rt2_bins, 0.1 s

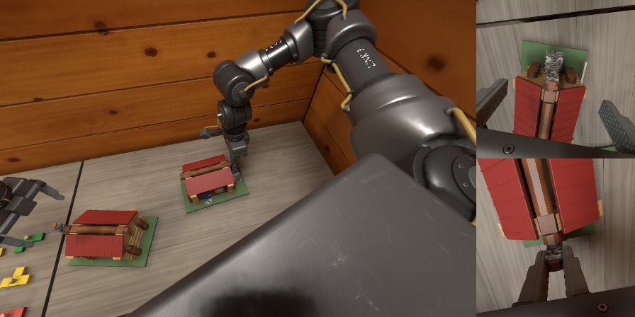R 445 -231 954, 0 2 -100, 97 -22 0, 17. L 509 302 1007, 0 0 -100, 80 -61 0, 110. Base. Camera 111 -38 1500, 49 -31 -82, -53 -85 0

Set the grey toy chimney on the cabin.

0 128 128 128 128 128 128 187 128 128 128 128 128 128 0 128 128 128
